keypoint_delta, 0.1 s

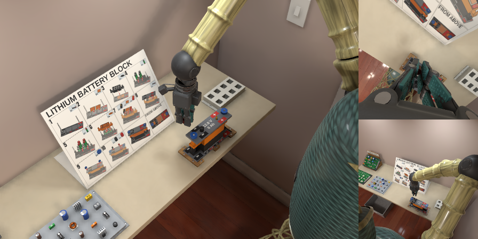R 17 965 868, -1 100 0, 41 0 91, 9. Camera 1964, 0 75 67, 100 0 0

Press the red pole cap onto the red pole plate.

R534487511503501510501500491
